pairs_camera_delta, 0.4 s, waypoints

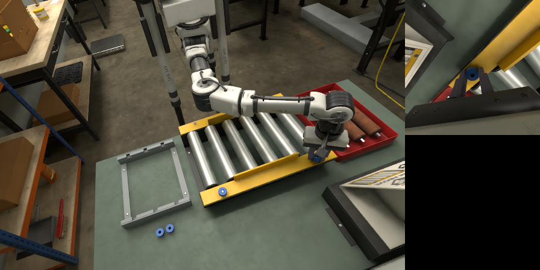R 375 71 729, 15 63 76, -95 -13 29, 26. Base. Camera 768, -15 -63 -76

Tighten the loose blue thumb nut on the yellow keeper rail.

position x=+1 y=-1 z=+0 rotation rx=+8.3 ry=+36.1 rz=+43.3 grip=-11 | base forward=+0 left=+0 turn_left=+0.0
